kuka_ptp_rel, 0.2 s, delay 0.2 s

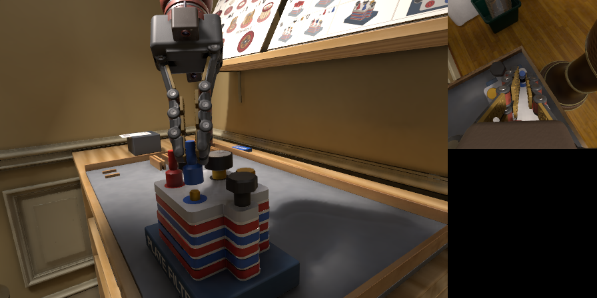R joints -16 17 52 91 -39 50 159, 433 -19 189, -19 -56 -81, -95 33 0, 10. Torso joints 427. Camera 350 -313 252, 38 90 -23, 92 -39 -4

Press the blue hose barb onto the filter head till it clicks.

PTP_REL {A1 1.21, A2 -1.09, A3 0.32, A4 0.96, A5 0.59, A6 -2.98, A7 -1.40}
GRIP(6.5)
